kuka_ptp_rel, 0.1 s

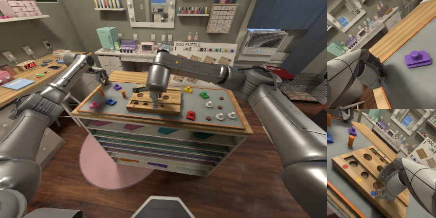R joints 84 30 -63 100 -129 89 -104, 595 73 926, 4 1 -100, 99 13 4, 34, tips 14 25 134, 26 76 135, 7 76 135, -11 44 69. L joints 60 51 -32 55 69 -63 -8, 835 474 889, 4 -2 -100, -97 25 -4, 13, tips 16 -35 133, 26 -63 135, 7 -65 135, -11 -44 64. Torso joints 621. Camera 138 6 1323, 71 3 -70, 5 -100 0

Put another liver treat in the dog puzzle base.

R: PTP_REL {A1 -0.06, A2 0.76, A3 0.14, A4 0.50, A5 0.30, A6 -0.08, A7 -0.21}
R: GRIP(34.0)
L: PTP_REL {A1 0.08, A2 0.38, A3 0.13, A4 0.88, A5 -0.08, A6 -0.57, A7 0.63}
L: GRIP(0.0)
L: SET_thumb({thumb_x -0.5, thumb_y 1.9, thumb_z 1.0})
L: SET_ring({ring_x 0.0, ring_y -0.4, ring_z -1.0})
